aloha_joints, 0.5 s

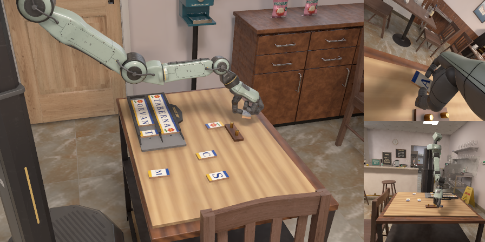R joints 32 44 50 -14 -59 23, 731 -433 63, 1 -2 -100, 62 -78 2, 18, tips 22 30 129, 23 81 130, 8 53 76, -14 51 68. Torso joints 649. Base. Camera -478 -1356 944, 57 63 -52, 75 -67 1
[0.555, 0.774, 0.880, -0.246, -1.030, 0.401, 0.16, 0.022, 0.030, 0.129, 0.023, 0.081, 0.130, 0.008, 0.053, 0.076, -0.014, 0.051, 0.068, 0.649, 0.000, 0.000, 0.000]

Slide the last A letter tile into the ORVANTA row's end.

[0.556, 0.774, 0.860, -0.249, -1.013, 0.406, 0.03, 0.022, 0.036, 0.126, 0.024, 0.074, 0.127, 0.008, 0.053, 0.076, -0.014, 0.051, 0.068, 0.687, 0.000, 0.000, 0.000]
